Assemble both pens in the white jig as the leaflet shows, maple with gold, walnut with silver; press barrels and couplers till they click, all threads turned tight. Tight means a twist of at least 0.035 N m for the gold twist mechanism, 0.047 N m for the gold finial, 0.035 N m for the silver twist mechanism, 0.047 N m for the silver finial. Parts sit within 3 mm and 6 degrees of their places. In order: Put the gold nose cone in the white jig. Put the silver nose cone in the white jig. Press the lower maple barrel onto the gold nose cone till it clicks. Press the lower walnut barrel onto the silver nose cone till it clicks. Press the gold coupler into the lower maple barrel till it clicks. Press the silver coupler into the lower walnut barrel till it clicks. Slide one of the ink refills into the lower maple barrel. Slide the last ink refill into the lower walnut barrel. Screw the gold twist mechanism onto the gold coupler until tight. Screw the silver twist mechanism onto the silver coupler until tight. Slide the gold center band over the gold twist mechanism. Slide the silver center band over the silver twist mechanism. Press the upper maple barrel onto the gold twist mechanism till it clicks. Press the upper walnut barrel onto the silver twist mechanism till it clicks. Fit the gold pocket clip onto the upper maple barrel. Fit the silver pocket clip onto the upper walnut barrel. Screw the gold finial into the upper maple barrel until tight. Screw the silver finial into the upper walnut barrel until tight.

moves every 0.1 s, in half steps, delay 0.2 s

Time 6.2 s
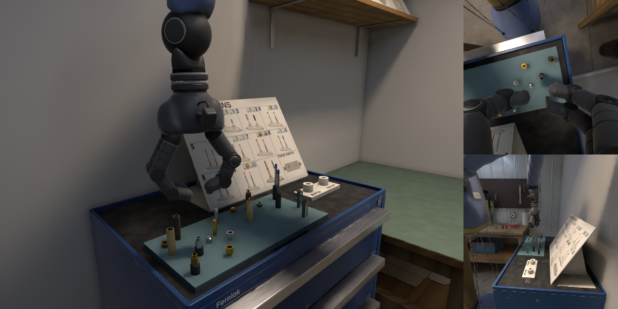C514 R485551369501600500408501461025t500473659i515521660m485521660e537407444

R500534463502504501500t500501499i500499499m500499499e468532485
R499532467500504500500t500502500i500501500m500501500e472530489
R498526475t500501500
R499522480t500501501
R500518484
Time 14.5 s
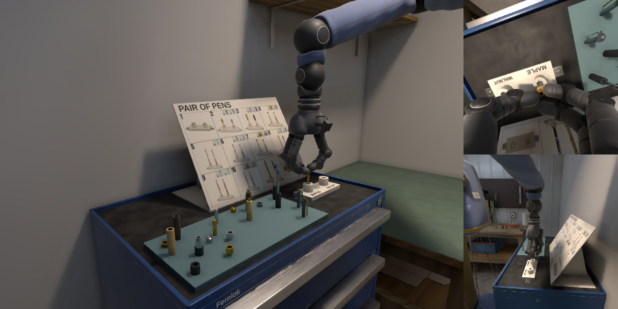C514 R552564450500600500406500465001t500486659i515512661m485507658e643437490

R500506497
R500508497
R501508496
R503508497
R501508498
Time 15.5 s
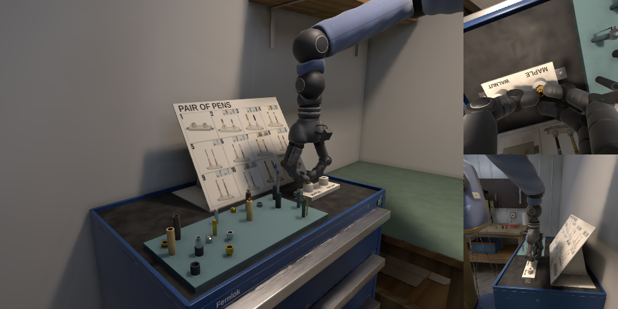C514 R552569450500600500406500465001t500486659i515512661m485507658e642439491

R500502497
R500504497
R500496497
R500494497
hold
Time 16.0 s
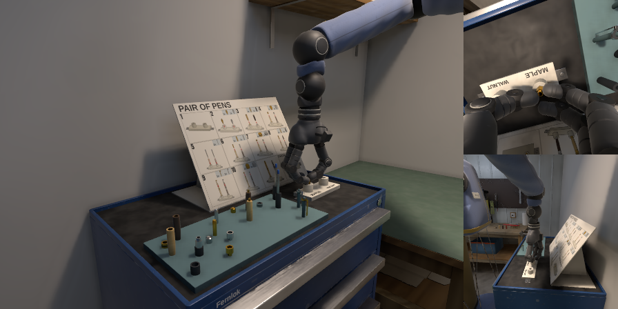C514 R553570450500600500406500465001t500486659i515512660m485507658e642440491

hold
hold
hold
R500498497500498500500
R498498496500494500500
R497498497500490500500
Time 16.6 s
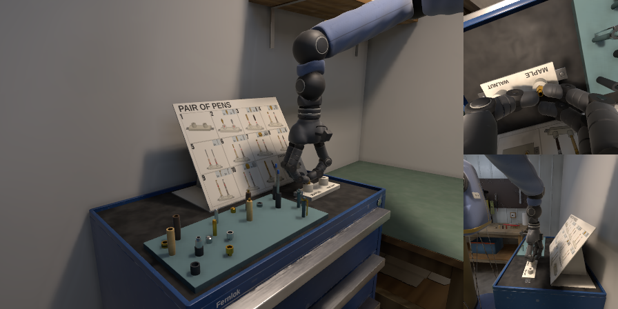C514 R553569450500600500406500465001t500486659i515512660m485507658e642440491

R498498496500486500500
R498498496500488500500
R500498494500500500500
R501498496500512500500
R503498497500520500500
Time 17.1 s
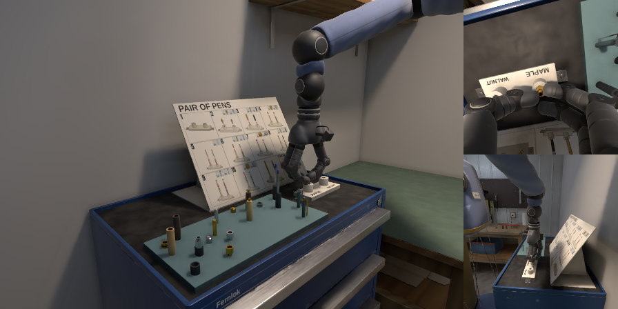C514 R552570450500600500410500457001t500486659i515512660m485507658e642440491

R503498497500522500500
R503498497500518500500
R501498498500514500500
R501498498502502501500
R498498499502492501500
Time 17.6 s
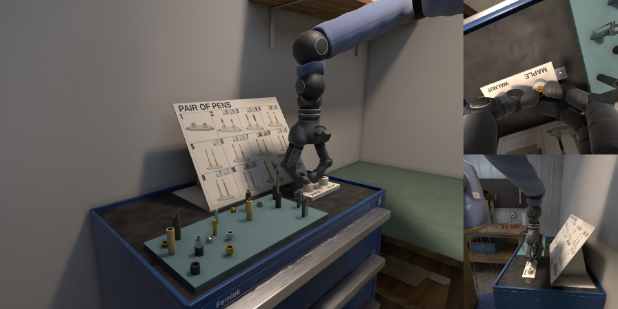C514 R553570450500600500404500472001t500486659i515512660m485507658e643441491

R500498497500488500500
R498498496500488500500
R498498496501492498500
hold
R500496497
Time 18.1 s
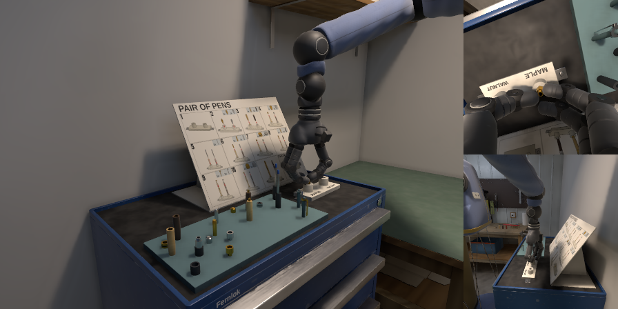C514 R553570450499600500406499466001t500486659i515512660m485507658e643442491

hold
hold
R500498497
R500500497
R500502497
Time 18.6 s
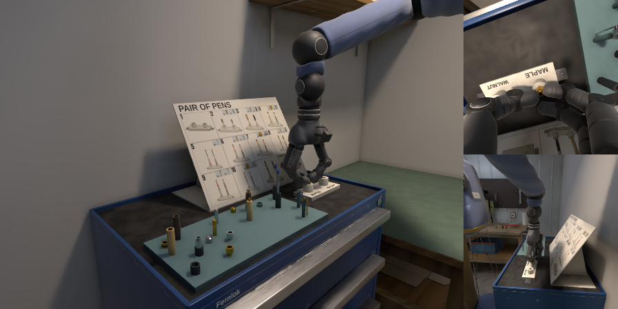C514 R552570450500600500406500465001t500486659i515512660m485507658e642441491

R500502497
R500502497
R500502497
R500498497
hold
hold
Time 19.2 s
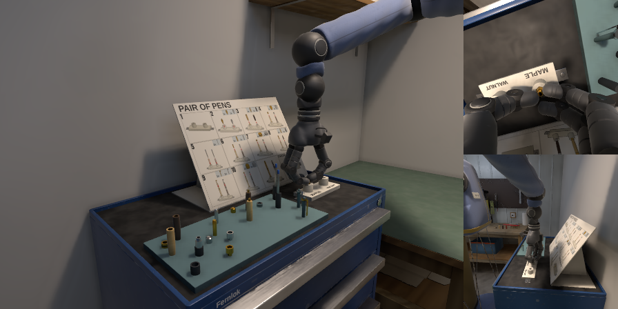C514 R552571450500600500406500465001t500486659i515512660m485507658e642442491

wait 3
Rt500504498i500495498
Rt500501499i500498499
Rt500499500i500501500m500501500
Rt500498500i500502500m500502500
Rt500496500i500504500m500504500
Rt500495500i500505500m500505500
Rt500495500
Rt500496500i500502500
hold
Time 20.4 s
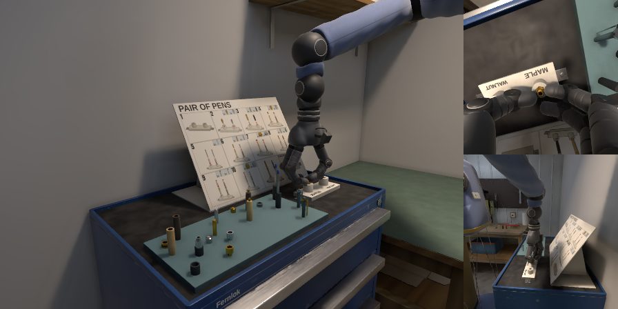C514 R552571450500600500406500465011t500481659i515516660m485511658e642442491

hold
R500494497t500497500i500503500m500506500
R500480497i500504500m500508501
R501462496500498500500t500499500
R501444496500494500500m500505502
R498432493500490500500
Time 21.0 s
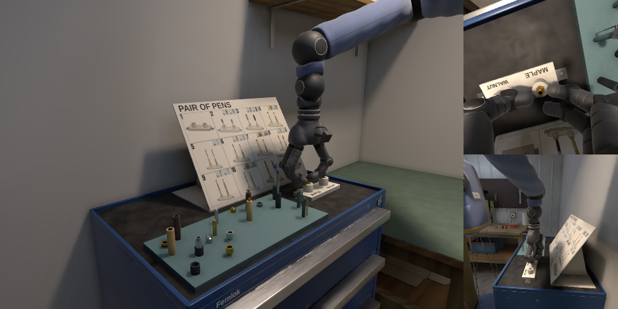C514 R552568450500600500406500465019t500477659i515520660m485518659e643440491

R488420484500484500500e505460491
R475418471500480500500e482450490
R454440447500476497500
R435468425500472497500
R425488416500470500500e383474494
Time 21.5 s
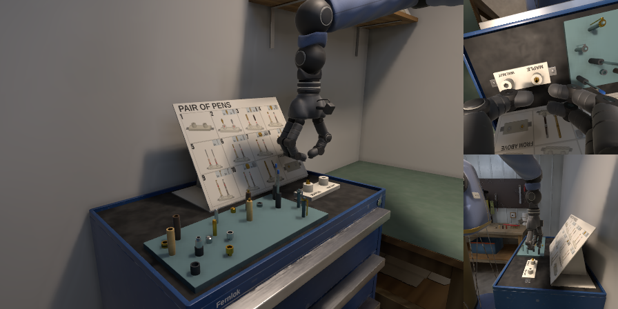C514 R549549446499600500412499452021t500477659i515521660m485521660e638429489

R427500416500470500500e386478491
R430506413500468500500e381486487
R430508413499466502500e385492483
R430508416497464500500e388496477
R429508414497464500500e387500471
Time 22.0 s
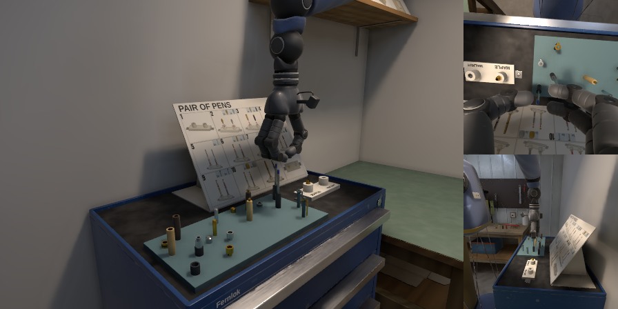C514 R529548423500600501430501428021t500477659i515521660m485521660e602422485

R427508413499466502500e388504467
R429508414499468502500e394504461
R496500502500500500500 B500500501
R497500500500500500500
B500500499
